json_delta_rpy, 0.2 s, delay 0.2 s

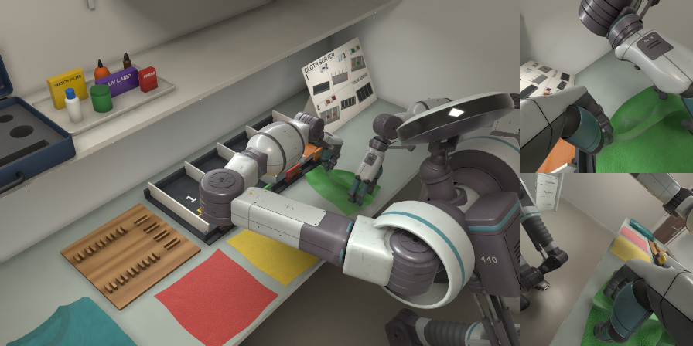R 445 -214 21, 0 0 -100, -3 100 0, 58, tips 22 18 154, 30 96 155, 5 97 155. L 607 -210 62, 0 -3 -100, -3 100 -3, 0, tips 21 -51 152, 29 -67 154, 6 -62 153. Base. Camera -143 965 1131, 53 -57 -63, -72 -69 2

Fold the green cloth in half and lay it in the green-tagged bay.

{"right": {"position": {"x": 0.3, "y": 2.1, "z": 5.5}, "grip": 0.42, "thumb": {"thumb_x": -1.1, "thumb_y": -17.3, "thumb_z": 3.1}, "index": {"index_x": 0.0, "index_y": 11.1, "index_z": 2.2}, "middle": {"middle_x": 0.1, "middle_y": 4.9, "middle_z": 2.1}}}
